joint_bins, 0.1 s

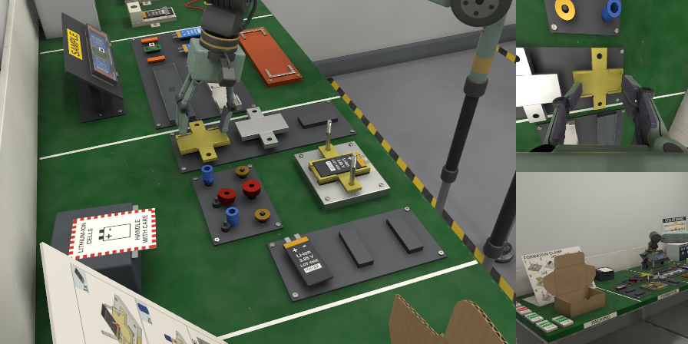R joints 33 103 -87 97 -89 81 -37, 791 168 52, 26 8 -96, 94 19 27, 66. Torso joints 573. Base. Camera 758 946 589, -6 -76 -65, -99 11 -3

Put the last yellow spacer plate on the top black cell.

123 127 127 119 134 134 123 215 128 128 128 128
